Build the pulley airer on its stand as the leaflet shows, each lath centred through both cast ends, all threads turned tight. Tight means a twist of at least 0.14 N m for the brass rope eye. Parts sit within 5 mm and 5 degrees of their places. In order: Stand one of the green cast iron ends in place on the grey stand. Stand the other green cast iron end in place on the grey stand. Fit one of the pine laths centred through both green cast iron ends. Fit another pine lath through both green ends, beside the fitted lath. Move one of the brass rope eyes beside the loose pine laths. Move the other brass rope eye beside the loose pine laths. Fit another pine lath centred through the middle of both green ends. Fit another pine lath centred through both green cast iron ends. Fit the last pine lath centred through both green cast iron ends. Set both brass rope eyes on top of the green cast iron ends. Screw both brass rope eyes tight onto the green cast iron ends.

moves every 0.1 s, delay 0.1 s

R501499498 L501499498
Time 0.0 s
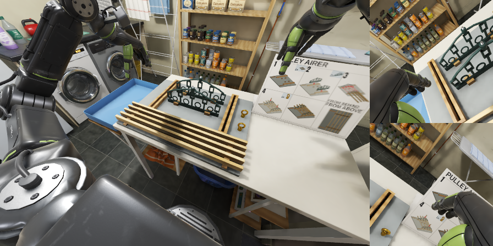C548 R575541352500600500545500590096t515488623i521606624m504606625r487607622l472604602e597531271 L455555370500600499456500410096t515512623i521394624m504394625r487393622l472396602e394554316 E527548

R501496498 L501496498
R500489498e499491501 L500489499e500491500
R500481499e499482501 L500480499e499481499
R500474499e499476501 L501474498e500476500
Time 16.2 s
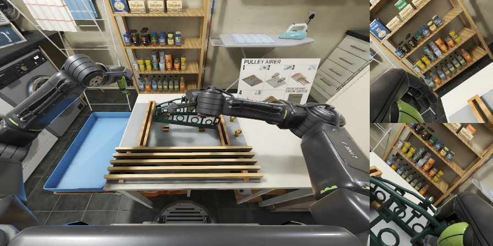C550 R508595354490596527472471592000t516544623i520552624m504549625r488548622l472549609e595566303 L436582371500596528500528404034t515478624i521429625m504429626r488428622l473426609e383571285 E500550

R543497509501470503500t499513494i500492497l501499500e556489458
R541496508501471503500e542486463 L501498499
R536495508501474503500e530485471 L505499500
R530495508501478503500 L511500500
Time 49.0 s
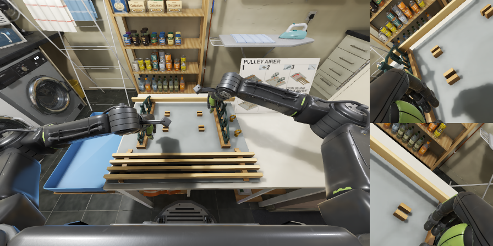C550 R531607359500600498498502600018t515531625i521563625m504563626r487564621l472566610e601562300 L463611329500600496502496400018t515470625i521437625m504437625r487436621l473434609e389575291 E500550

R500497438e518498486
R500502443499501500500
R500508451
R500510465
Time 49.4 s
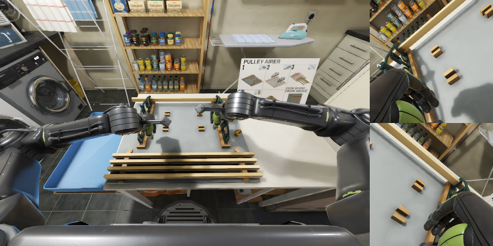C550 R531608335499600499499501600018t515531625i521563625m504563626r487564621l472566610e607562295 L463611329500600496502496400018t515470625i521437625m504437625r487436621l473434609e389575291 E500550

R501508479
R500505490
hold
hold
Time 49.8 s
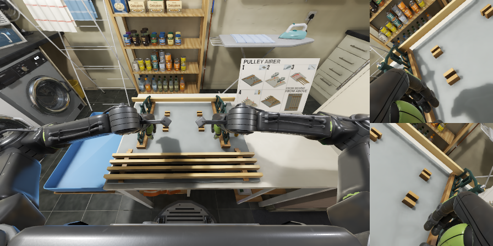C550 R531611329500600498499502600018t515531625i521563625m504563626r487564621l472566610e608564294 L463611329500600496502496400018t515470625i521437625m504437625r487436621l473434609e389575291 E500550

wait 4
R499499500
hold
hold
hold
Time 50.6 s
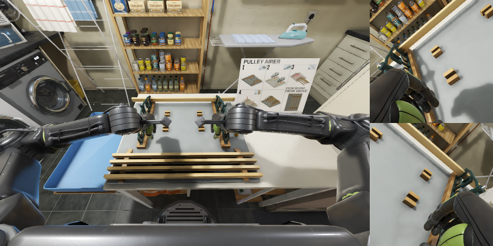C550 R531610330500600497499503600018t515531625i521563625m504563626r487564621l472566610e608564294 L463611329500600496502496400018t515470625i521437625m504437625r487436621l473434609e389575291 E500550

B496500500
B483500500
B469500500
B462500499
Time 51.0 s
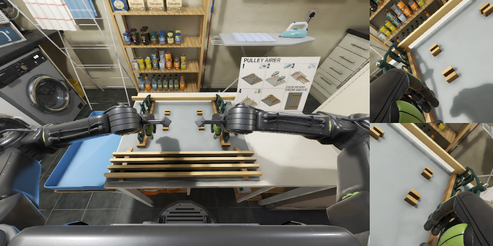C551 R531611328500600497499503600018t515531625i521563625m504563626r487564621l472566610e608564291 L463612328500600495502495400018t515470625i521437625m504437625r487436621l473434609e389575288 E500550

B465500499
B478500499
hold
hold
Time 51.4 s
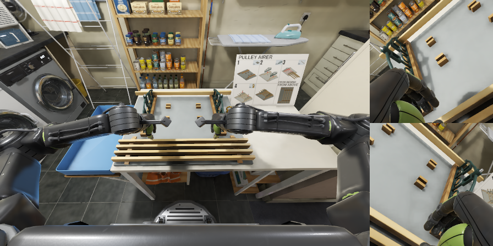C550 R531610331500600498499502600018t515531625i521563625m504563626r487564621l472566610e608564298 L463611331500600497502497400018t515470625i521437625m504437625r487436621l473434609e389575295 E500550

R500503507
hold
hold
hold
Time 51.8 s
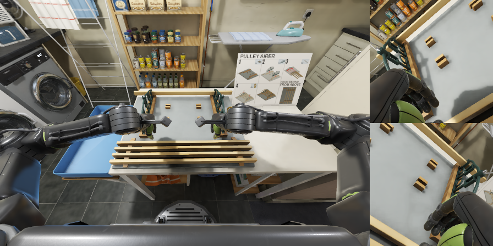C550 R531611329500600497499503600018t515531625i521563625m504563626r487564621l472566610e608564294 L463611329500600496502496400018t515470625i521437625m504437625r487436621l473434609e389575291 E500550

hold
hold
hold
R500500499 L500500499
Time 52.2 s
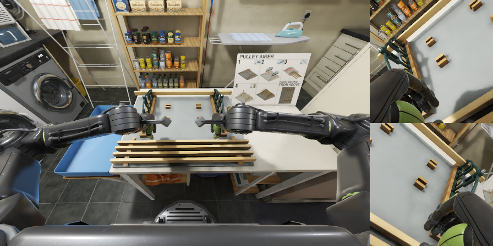C550 R531611330500600497499503600018t515531625i521563625m504563626r487564621l472566610e608564294 L463611330500600496502496400018t515470625i521437625m504437625r487436621l473434609e389575291 E500550

R500505498 L500505498
R500513498 L499513498
R499522499 L499522499
R499527500500499500500 L500528499
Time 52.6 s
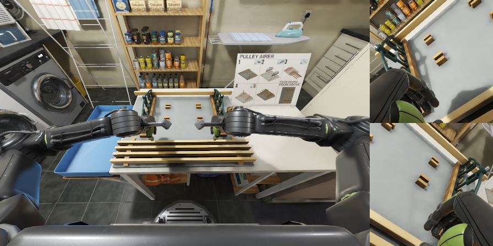C550 R530616330500600497499503600018t515531625i521563625m504563626r487564621l472566610e607567294 L463617329499600496502496400018t515470625i521437625m504437625r487436621l473434609e389577290 E500550

R500525500 L500525500
R500519499 L500520499
R500513499 L500513499501500500500
R500508498 L500508498
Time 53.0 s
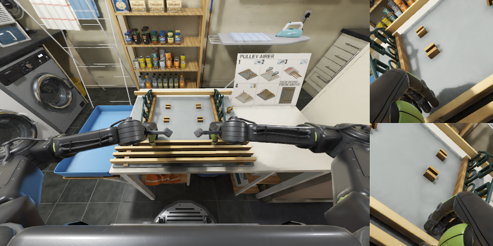C550 R530625330500600497498503600017t515532624i521563625m504563626r487564621l472566610e607572293 L463626329499600496502496400017t515469625i521437625m504437625r487436621l473434609e389582287 E500550

R500504498t500498500 L500503499t500501500
Lt500502500
Rt500496500 L500500498t500503500
Rt500502501i500495500m500495500r500495500l500494500 L500500498t500496500i500505500m500505500r500504500l500505500
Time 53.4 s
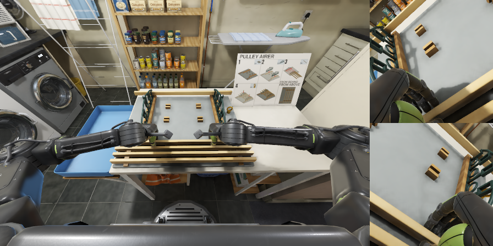C550 R530626330500600497498503600015t515533624i521563625m504563626r487564621l472566610e607573292 L463627329499600497502497400016t515468624i521437625m504437625r487436621l473434609e389582287 E500550

hold
Rt500503501i500495500m500494500r500495500l500493499 Li500505500m500505500r500504500l500505500
Rt500501499i500499499m500499499r500494500l500494499 Lt500499500i500501500m500501500r500507500l500506500
Rt501507498i500497499m500499499 Lt501494498i500503499m500502499
